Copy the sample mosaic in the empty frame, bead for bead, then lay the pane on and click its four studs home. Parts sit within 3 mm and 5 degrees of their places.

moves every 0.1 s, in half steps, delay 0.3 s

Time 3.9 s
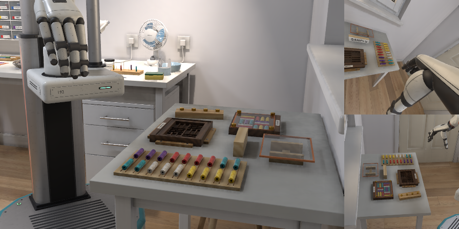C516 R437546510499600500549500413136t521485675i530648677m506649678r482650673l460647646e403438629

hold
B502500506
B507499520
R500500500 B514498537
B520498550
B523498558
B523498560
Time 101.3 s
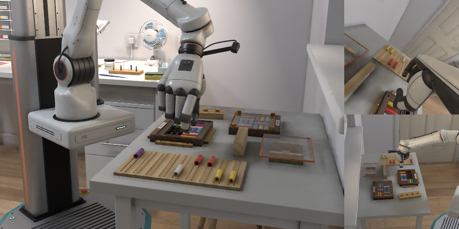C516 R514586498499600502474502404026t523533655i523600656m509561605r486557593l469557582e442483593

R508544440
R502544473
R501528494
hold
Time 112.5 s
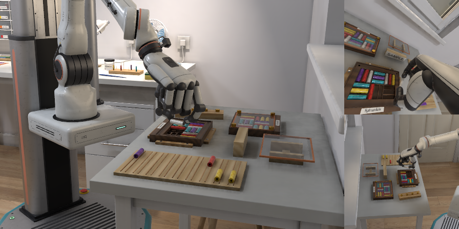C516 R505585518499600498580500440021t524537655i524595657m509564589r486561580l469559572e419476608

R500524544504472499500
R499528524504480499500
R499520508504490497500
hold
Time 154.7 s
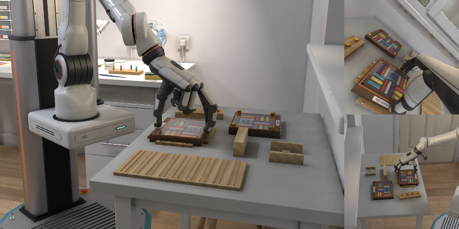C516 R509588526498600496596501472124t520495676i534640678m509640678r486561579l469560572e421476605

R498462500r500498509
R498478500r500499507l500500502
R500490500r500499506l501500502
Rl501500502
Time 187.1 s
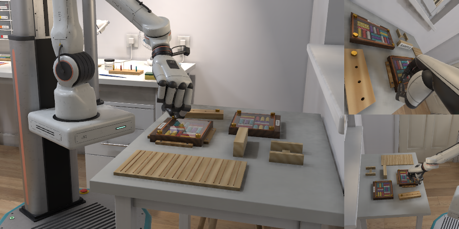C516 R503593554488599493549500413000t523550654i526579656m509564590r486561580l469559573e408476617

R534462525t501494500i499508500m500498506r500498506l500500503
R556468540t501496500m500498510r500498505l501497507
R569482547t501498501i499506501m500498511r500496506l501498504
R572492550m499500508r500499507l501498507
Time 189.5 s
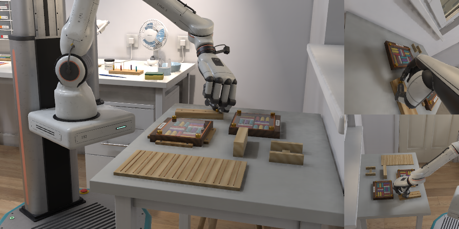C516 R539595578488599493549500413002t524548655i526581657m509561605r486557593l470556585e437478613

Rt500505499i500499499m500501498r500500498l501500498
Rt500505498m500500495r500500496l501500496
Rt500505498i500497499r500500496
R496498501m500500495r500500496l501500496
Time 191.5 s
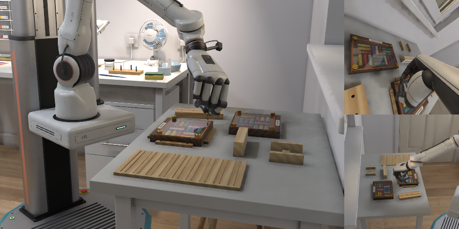C516 R529588547488599494549501413000t524549654i526577657m509563594r486559584l470557576e429477609

R503504495
R501504496
R500504498
R498504500
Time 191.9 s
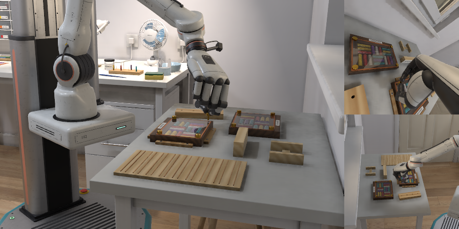C516 R529589547488599493549500413000t524549654i526577657m509563594r486559584l470557576e429477609

R498504500
R498502500
hold
hold
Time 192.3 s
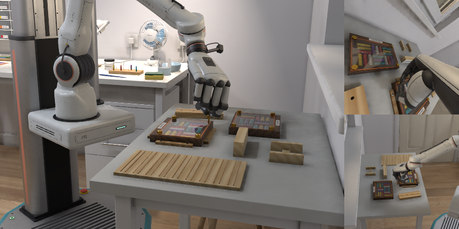C516 R529590547488599493549500413000t524549654i526577657m509563594r486559584l470557576e431477609

hold
R498502500t501505498i501495497l500501500
R498506500t502508497i502493496m500500498r499501498l500501498
R498510500m500501497r499501497
R498514500i501492496m500501497r500501497l500501497
R498514500m500501497r500501497
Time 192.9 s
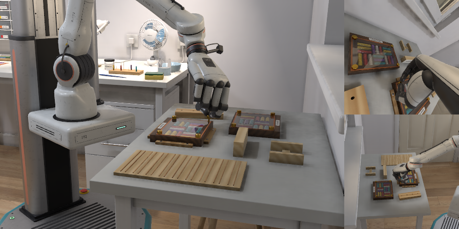C516 R529591547488599493549500413000t524549654i526577657m509563594r486559584l469557576e431477609

R500512500
R498516500
R498520500
hold
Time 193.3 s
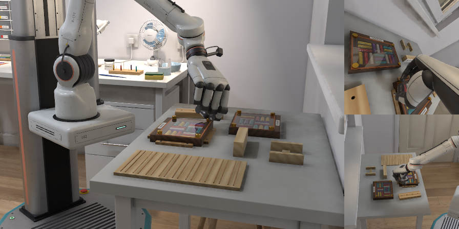C516 R529593547488599493549500413000t524549655i526577656m509564590r486560580l469559573e432477608

hold
R498510500t501507498i501495498
R498504500t500502499i500498499
R498500500t500499500i500501500
R498496500t500498500
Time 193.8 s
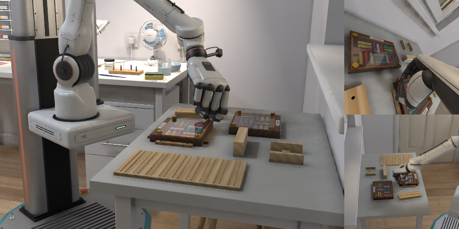C516 R529593547488599493549500413001t523549654i526577656m509564589r486561580l469559573e432477608

R498478500t500497500i500502500
R498456500t500495500i499507500m500500503r500499502l500499502
R494430503t500491501i498513500m500497506r500499505l501497504
R489414506t500487501i498517500m500497511r500498505l501497508
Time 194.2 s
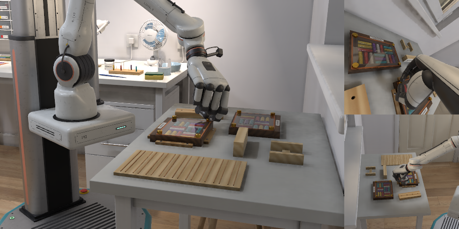C516 R529593547488599493549500413002t523548654i526578656m509564589r486561580l469559573e432477608

R478410513t497485508i497517503m500498511r500498509l501499505
R467418521t499491505m500500508r500498507l501500503
R450434531t500497501i499506502m500501505r500499507l501500502
R437450539t502501497r500500503l500500502
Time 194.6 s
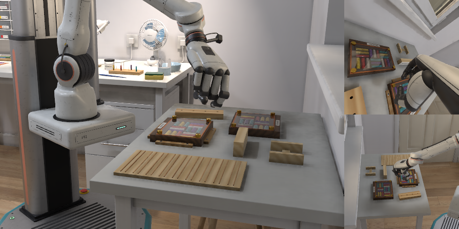C516 R528579547488599493549500413016t523538655i525591656m509561596r486559584l469556577e425476611

R440472535r500500502l500500502
R455488527t500501499r500500501l500500503
R476498514
R490500503l501500502
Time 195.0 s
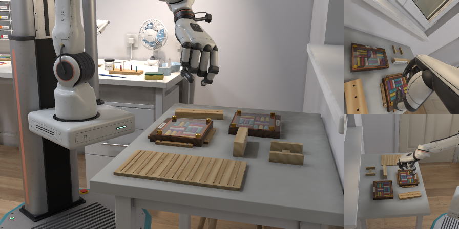C516 R518565554489599493549499413031t523530658i523602659m509562605r486557593l469556581e410475616

hold
hold
hold
hold
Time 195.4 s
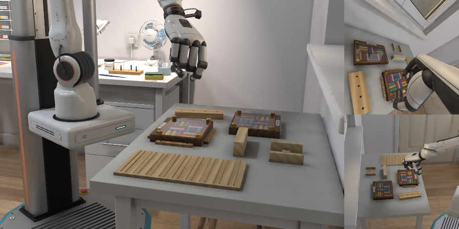C516 R512563557488599493549499413030t523531657i523602659m509562605r486557594l469556584e403476618

hold
hold
hold
hold
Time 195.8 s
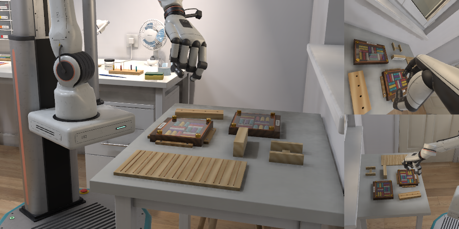C516 R512563557488599493549500413030t523531657i523602659m509562605r486557594l470556584e403476618

hold
hold
hold
hold
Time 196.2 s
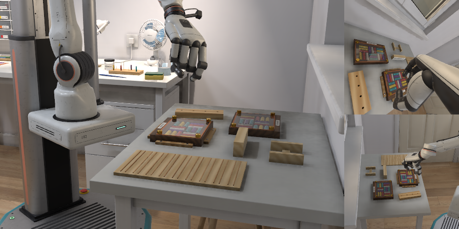C516 R512563557488599493549500413030t523531657i523602659m509562605r486557594l470556584e403476618

hold
hold
hold
hold
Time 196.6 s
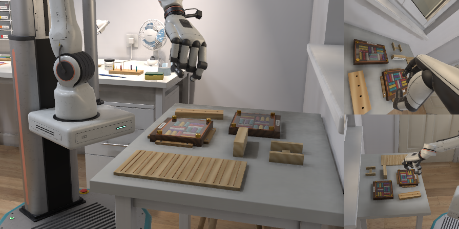C516 R512563557488599493549500413030t523531657i523602659m509562605r486557594l470556584e403476618

done
